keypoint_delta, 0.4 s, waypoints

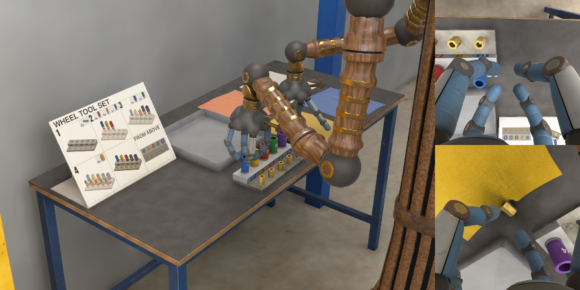R 282 1090 2220, 0 100 0, -54 0 -84, 42, tips 0 -31 179, 144 0 159, 0 31 179, -145 0 157. L 91 1023 1841, -8 100 4, 13 5 -99, 36, tips 0 28 179, 28 0 179, 0 -28 179, -28 0 179. Base. Camera 1166, 0 47 88, 100 0 0

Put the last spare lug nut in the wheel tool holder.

R500558496505499510500502502t500500500i502500498m500500500r500500500 L500500500499500505500500496t500500500i500500500m500500500r500500500 B500500500
